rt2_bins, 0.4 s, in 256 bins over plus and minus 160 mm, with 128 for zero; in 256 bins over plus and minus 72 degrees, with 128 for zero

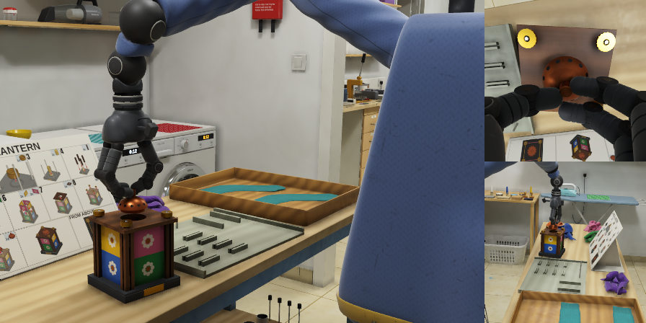R 660 133 200, -1 0 -100, 17 99 0, 1, tips 0 -15 159, 15 14 161, -15 4 157. Camera -242 975 506, 58 -79 -19, -80 -59 2

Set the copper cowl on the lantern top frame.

0 128 128 122 128 129 128 255 128 128 128 128 128 128 128 128 128
